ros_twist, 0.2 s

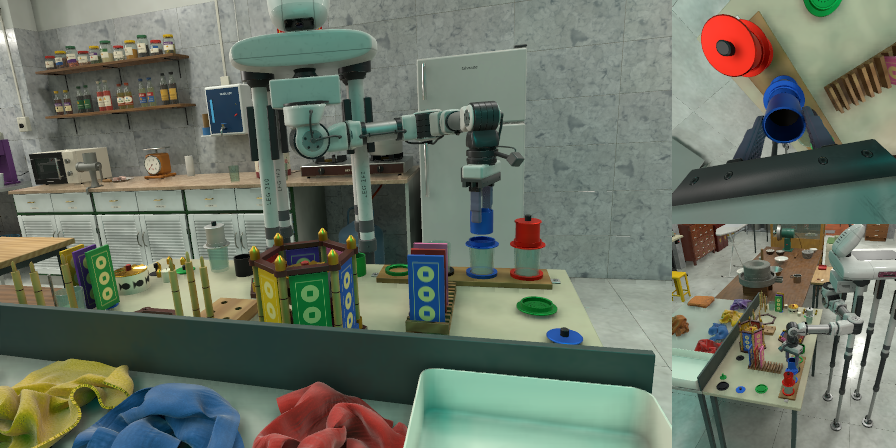R 546 405 162, 0 0 -100, 77 -64 0, 51. Base. Camera 1582 83 416, -97 -2 -24, 0 100 -8

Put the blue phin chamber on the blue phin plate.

twist: {linear: {x: 0.004, y: -0.004, z: -0.071}, angular: {x: 0.00, y: 0.00, z: 0.00}}
gripper: {position: 0.046}
cmd_vel: {linear: {x: 0.000, y: 0.000}, angular: {z: 0.00}}
